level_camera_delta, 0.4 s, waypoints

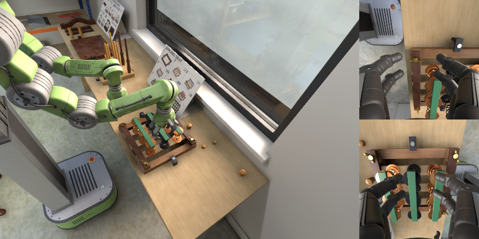R -7 721 550, 1 100 1, -83 1 -56, 55, tips 18 -36 146, 18 35 146, -18 35 146, -18 -35 146. L -241 760 709, 0 100 0, 85 0 53, 60, tips 19 38 147, 18 -38 147, -18 -38 147, -18 38 147. Base. Camera 911, 7 75 66, 100 -9 0

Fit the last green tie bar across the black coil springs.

R518454428499500501504t500499500i500503500m500503500r500497500 L500500500500500500501t500500500i500500500m500500500 B500500500
